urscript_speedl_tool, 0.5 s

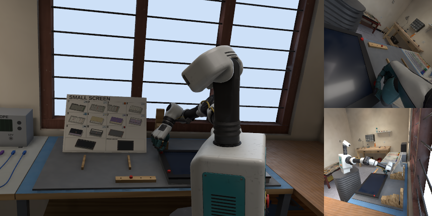R 41 562 1305, -3 100 -4, -57 -5 -82, 0, tips 17 40 106, 19 50 107, 7 45 63, -10 41 57, -21 41 52. Base. Camera 1433, 2 25 97, 100 -8 0

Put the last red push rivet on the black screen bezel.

speedl(in_tool([0.017, 0.136, -0.014, 0.02, 0.01, 0.00]), a=5)
rq_move(226)
set_thumb([-0.005, -0.045, 0.015])
set_index([-0.008, 0.047, 0.016])
set_middle([0.000, -0.002, 0.020])
set_ring([-0.001, -0.001, 0.014])
set_little([-0.001, -0.002, 0.013])
set_base([0.000, 0.000, 0.000])
